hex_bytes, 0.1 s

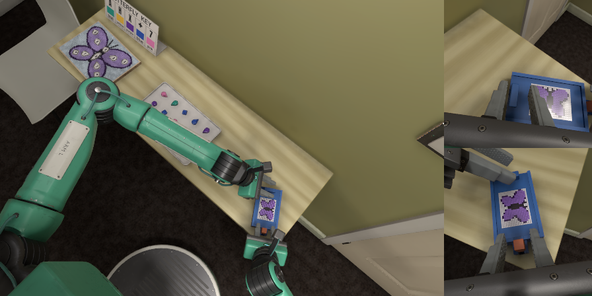R 129 948 88, 13 76 64, 98 0 -20, 34. L 151 944 211, 68 72 -14, -21 0 -98, 31. Base. Camera 1006, 0 94 35, 100 0 0

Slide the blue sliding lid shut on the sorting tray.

88180376B800800800B0F81982D711800800800B8B800800800
